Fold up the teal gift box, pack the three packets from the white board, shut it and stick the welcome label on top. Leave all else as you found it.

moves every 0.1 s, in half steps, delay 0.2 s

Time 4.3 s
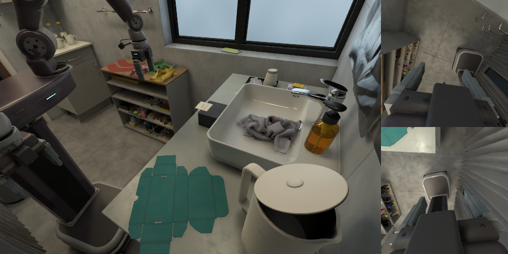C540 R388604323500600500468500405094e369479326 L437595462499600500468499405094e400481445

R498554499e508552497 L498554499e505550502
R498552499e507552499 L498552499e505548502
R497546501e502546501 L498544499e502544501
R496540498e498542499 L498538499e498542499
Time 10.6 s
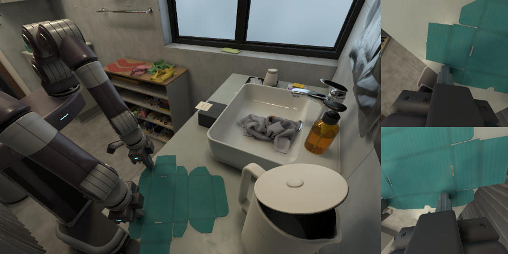C540 R448643315510599514502513401000e397535318 L447642361510599508500508400000e409530383

L499474471491500500500
L500478465486500498500
L501488459483502499500
L500498456483502499500
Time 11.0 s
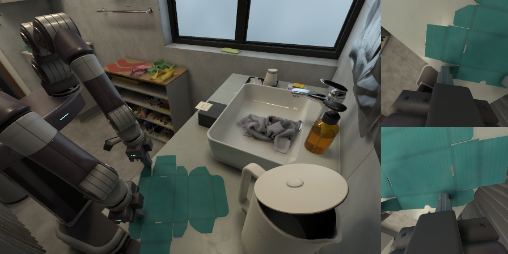C540 R448643315510599513502513401000e397535317 L447637358510599505500505400000e408527383

L501506459483502499500
L499516462485502500500
L500526470485502500500
L499528478485502500500
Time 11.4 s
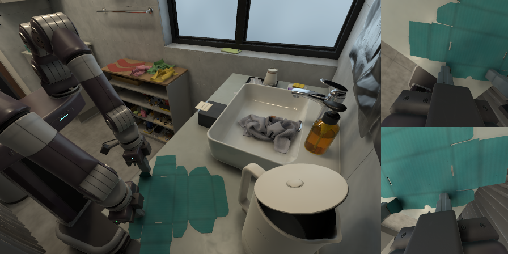C540 R448643315510599514502514401000e397535317 L447638349511599494498494400000e407527382

L499526488
R498512505500502500500 L501522498496502500500
R495512526500512500500 L508514521499510502500
R493512550500522500500 L519510546500522500500
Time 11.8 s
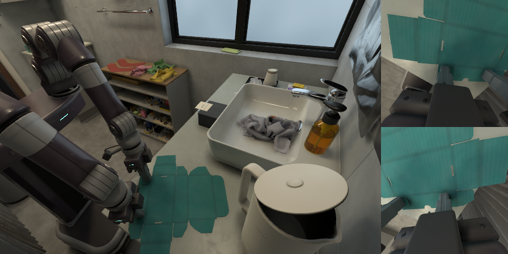C540 R448643315510599514502514401000e397535317 L447643345510598486497486401000e409531381

R491514566502528501500 L525512561500528500500
R492514573502530501500 L526510566500530500500
R490514572502530501500 L525510563503530499500
R493514565502528501500 L525510557503528499500
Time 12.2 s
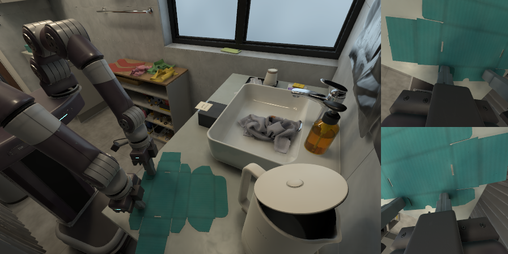C540 R447643324513599511484513402000e397532324 L452643354507598483480485403000e413531388

R494514543 L516510538503518499500
R495514522502506501500 L505510519
hold
hold
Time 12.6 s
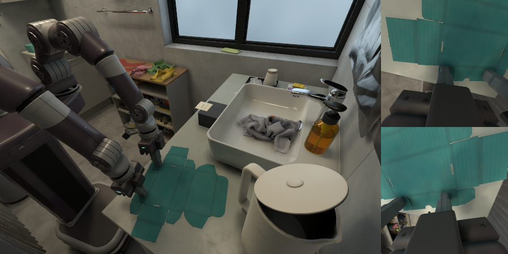C540 R447643332515598509472513405000e396531330 L455643361505598483467485407000e415531392

R498494504499496502500
R498476490497494503500
R488466449489496504500
R473470407482500505500
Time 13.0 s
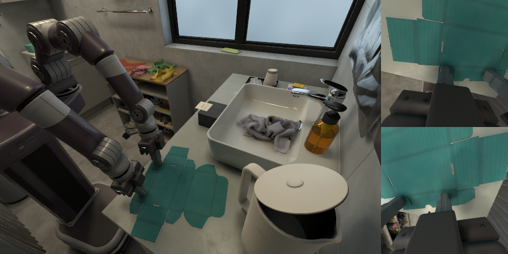C540 R446643332514599509473512404000e396531330 L455643361505598483468485407000e415531392

R471484398475502507500 L498510505
R475500413474502508500
R487520451482502505500
R495534482
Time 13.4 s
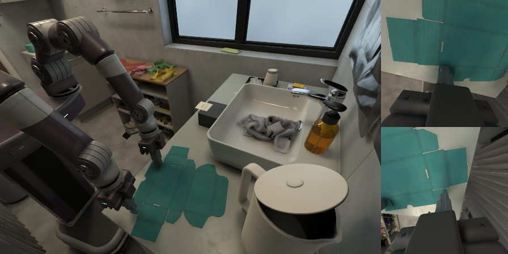C540 R442638315510599496473499404000e394526325 L455643362505598483468486407000e415531393

R498532499
R500522504
R505510513
R506506522
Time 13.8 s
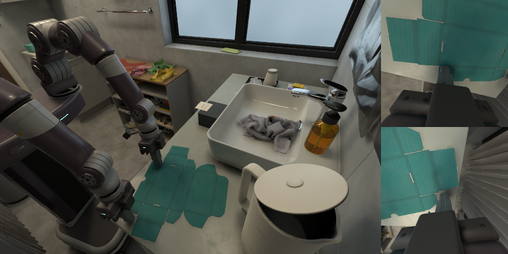C540 R441644311508599491473494404000e395530323 L455643362505598483468485407000e415531393

R506504522
R504498515500500500500
R502490510
R500482509
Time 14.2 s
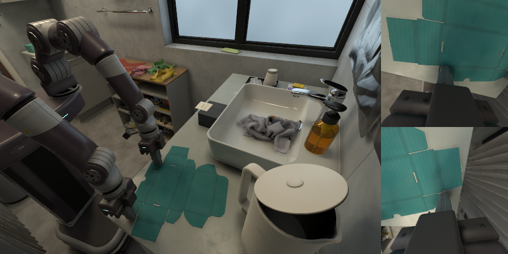C540 R442644313508599491473493404000e396531325 L455643362506598483468486406000e415531392

R501476513
R503474519
R507474525507500499500
R508480532512500497500
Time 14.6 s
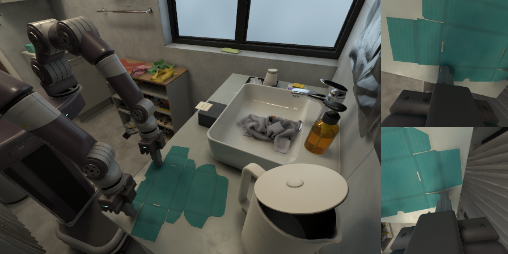C540 R442639315508599490473493404000e394527326 L455643362506598483468486406000e415531393

R512488538516498494500
R512498542516498494500
R513506541515498496500
R510516537515498496500
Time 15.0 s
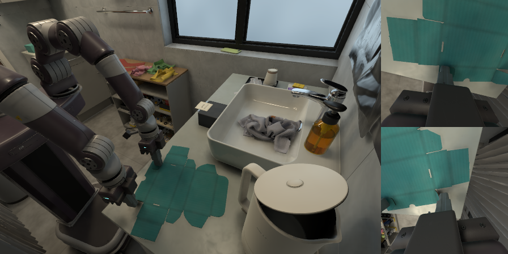C540 R444637321510599498474501404000e394525327 L455643362506598483468486406000e415531392

R509526530515498496500
R506528522513500495500
R502526514508500497500
R500522509
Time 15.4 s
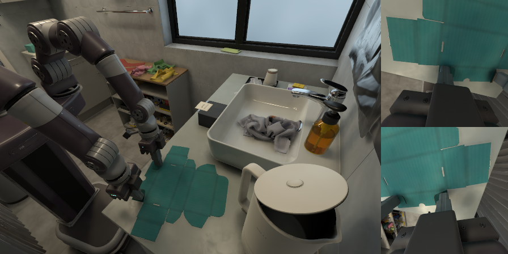C540 R446641327513599508475511404000e395528327 L455643362505598483468486407000e415531393

R499512508502504501500 L499510506500504500500
R494512513502510501500 L501510507500510500500
R493512516500512500500 L504510511502512501500
R492512518500510500500 L506510511502512501500
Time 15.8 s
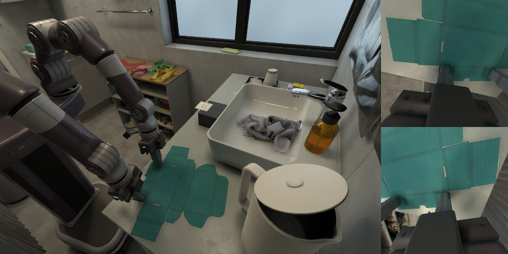C540 R446643329514598510473514405000e396531327 L455643362505598483466485407000e415531393

R492512514502508501500
hold
hold
R494484504 L501482507
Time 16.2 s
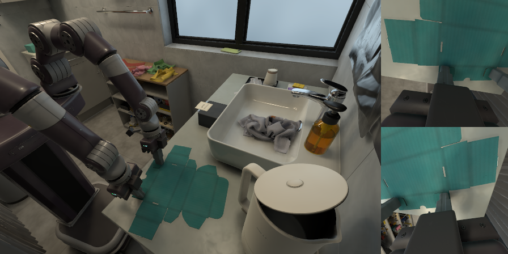C540 R445643330515598510467514407000e396530328 L456643363503598483460486410000e416532394

R493458501 L502456510
R497436497 L501436512
R499436488496500498500 L504436506499500497500
R530460461488500493500 L536458483496498489500
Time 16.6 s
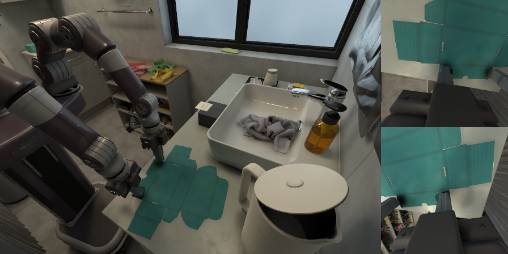C540 R445638330515598510467514407000e394527329 L457638364503598483460486409000e415529395

R567486431478502486500 L572484460494494480500
R587502416472504483500 L593502447491492476500
R590502415471504481500 L596502446490492474500
R580498422471504481500 L586498453490492474500
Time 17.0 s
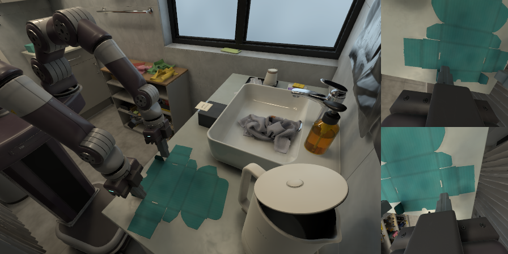C540 R453631321521598500467507406000e393523327 L467631360513597480461487409000e414526395

R567498433475504482500 L570496461491492476500
R540496459483502488500 L542496475
R515498485 L516500489
hold
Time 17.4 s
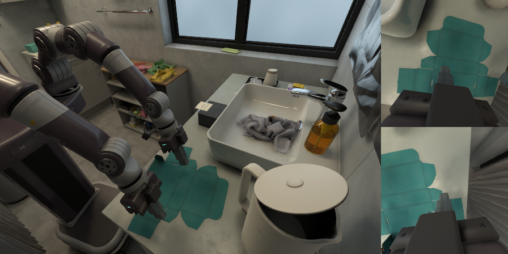C540 R469632306532593483465495407000e397532324 L484631350529592475464487408000e418534392

hold
hold
hold
hold
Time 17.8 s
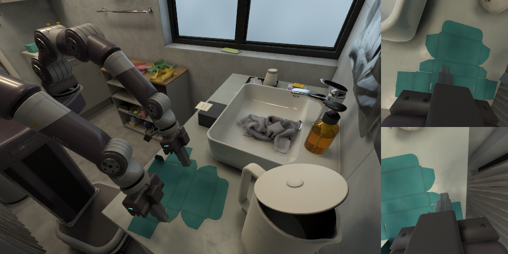C540 R470631305533592481465494407000e398533324 L485631350530592475464487408000e419535391

hold
R498498499
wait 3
R495522498506502507500 L498520499501504503500
R491546492510502511500 L498540499502508505500
R492556492509502508500 L498548499502506505500
R498546499 L497542501
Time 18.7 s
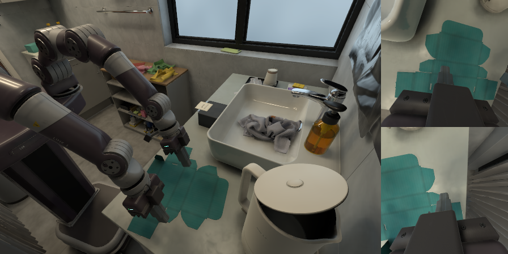C540 R470633305532593482464494407000e398534324 L485633350529592475463487408000e419537391

R497532503 L497530503
R498520505 L497520503
R503508512 L497512501
R506506522 L500510500
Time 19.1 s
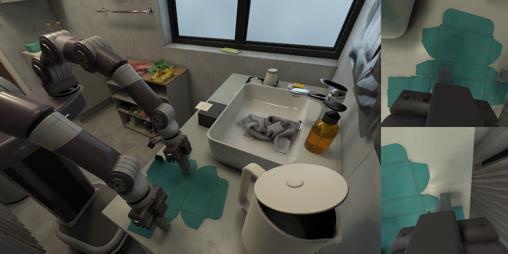C540 R469643304527595486464497407000e401542322 L485642349526593475461487409000e422544390

R506502520 L500510500
R503498512
R502490510
R504480511
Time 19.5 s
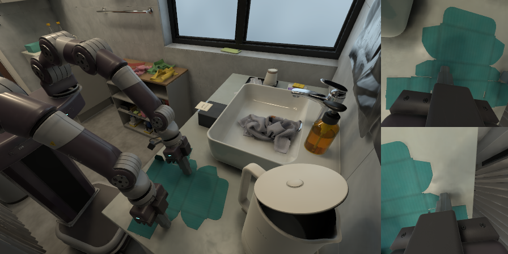C540 R470643306528595485463496407000e401543323 L485643350527593475461487409000e422545390

R504474515
R506474520503498499500
R509476528506498496500
R512480532510496493500
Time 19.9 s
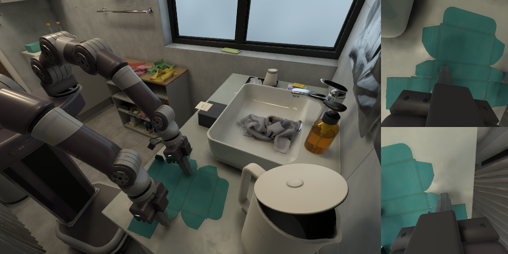C540 R470639307528595485464496407000e401540324 L485643350527593475461487409000e422545390

R512482532510496491500
R512490533510496491500
R513506536508496491500
R515516535508496491500
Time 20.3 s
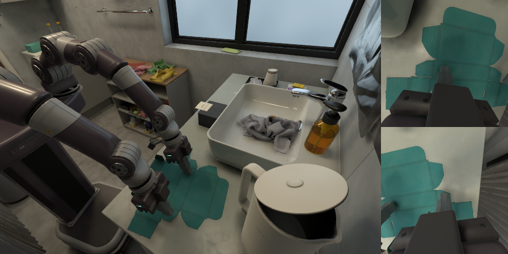C540 R472636313531594490466502406000e400538325 L485643350527593475461487409000e422545390

R511524529510496491500
R508526521510496491500 L499506502
R503526512 L500490504503500499500
R501522507502498496500 L503472512505498498500
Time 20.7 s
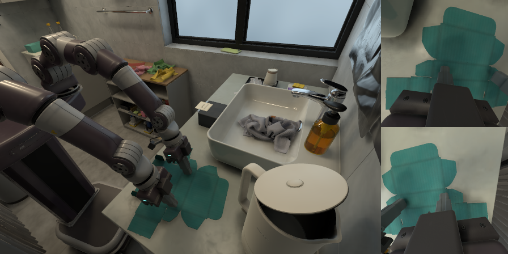C540 R475640320538593498469511406000e401541327 L485643350527593475461487409000e422545390

L517462547511494496500
R497508503 L528468585517492492500
L536484597521492492500
L533500584524492491500
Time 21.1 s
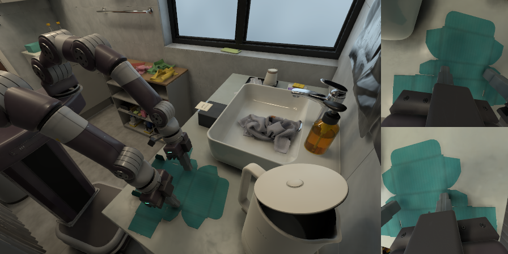C540 R476642321540591500470513405000e401542327 L486639353528594479462491408000e421541391

L519522552516494494500
L505536519508496497500
L498534504
L497522497
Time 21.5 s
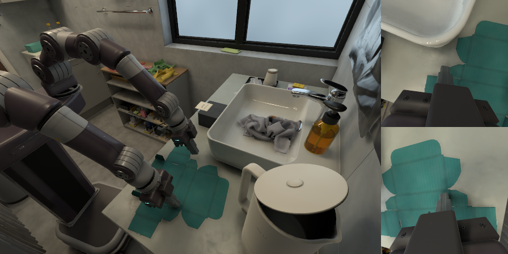C540 R476642321540592500470513405000e401543327 L492639370534594493467505406000e423540395

L494510489
L490504478
L491500481
L494494489
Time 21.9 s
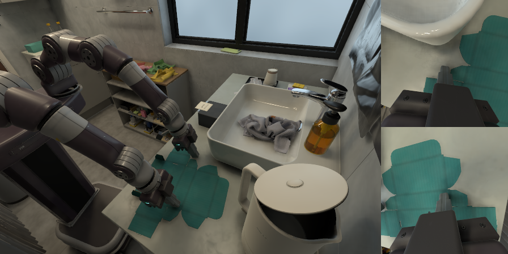C540 R476642321540591500470513405000e401543327 L492643369535594495468507406000e424544394

L494486489
L495478487
L492474483
L491474481
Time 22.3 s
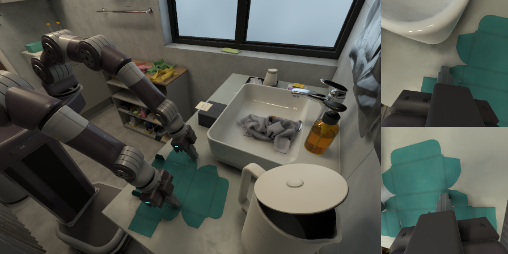C540 R476642321540592499470512405000e401542327 L491642368535594496468507406000e423543393

L489478475492502503500
L487482470487504505500
L485490465486506507500
L487490464487506505500
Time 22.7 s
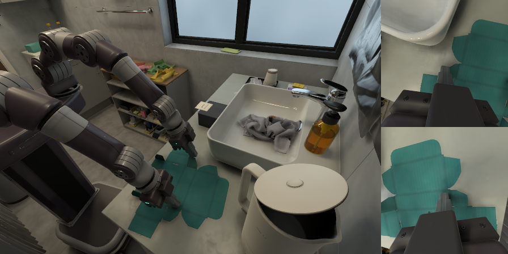C540 R476642321540592499470512405000e401543327 L490637365534594494467506406000e422540393

L486504463485506504500
L487516466485506504500
L488526473487506505500
L492528479487504505500
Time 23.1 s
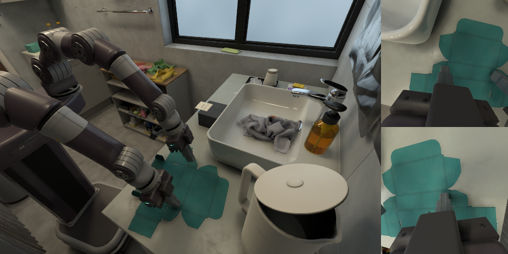C540 R476642321540592500470513405000e401543327 L488636357530594484464495407000e421539392

L493526486
L496520494
L498512499
hold
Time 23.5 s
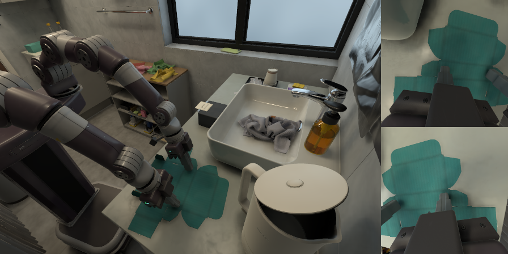C540 R476642321540592500470513405000e401542327 L486642353527593475462487409000e423544392

hold
R497510503 L503484503500500496500
R497512503 L509466510501498492500
L518460539508494491500
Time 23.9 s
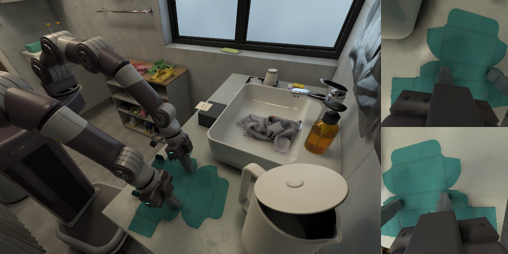C540 R476642321541591500470513405000e401543327 L486643352527593475461487409000e423545391

L524470570517492492500
L530484581523490493500
L528502576524490491500
L516526548516492494500
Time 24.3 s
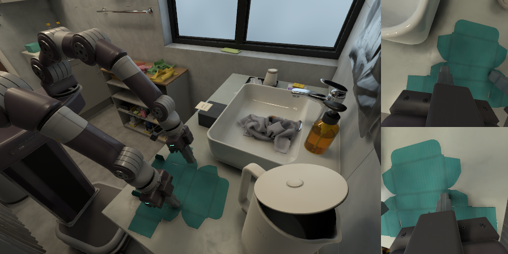C540 R476642321540591500470513405000e401543327 L489636360533592481464494407000e422539394

L505542519
L499540502
L499524497
L496510489
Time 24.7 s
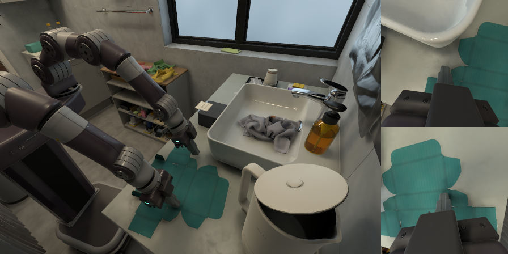C540 R476642321540591500470513405000e401543327 L493641370537593493468505405000e423541395

L493506482
L493502482
L495496487
L497488492
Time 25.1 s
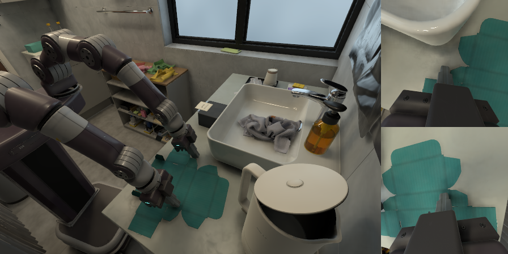C540 R476642321540591499470512405000e401543327 L492643368538592494469506405000e423544394

L495480491500500500500
L494476489
L492476483
L490476478495502502500
